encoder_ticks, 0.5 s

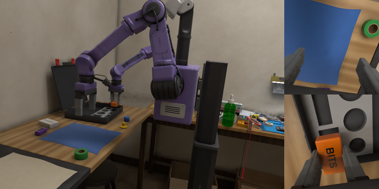R joints 136 35 29 107 -39 -66 146, 491 -229 873, 0 0 -100, 100 6 0, 39. L joints 169 -11 -8 125 31 -55 -2, 407 267 957, 0 0 -100, 0 100 0, 94. Torso joints 681. Base. Camera -71 1024 1226, 28 -94 -21, -95 -30 7
3597,2443,2379,3264,1600,1302,3707,39,3976,1928,1957,3465,2397,1420,2021,94,681,0,0,2048

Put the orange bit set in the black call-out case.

3564,2431,2369,3259,1571,1346,3700,0,3976,1929,1957,3465,2397,1418,2021,94,680,0,0,2048
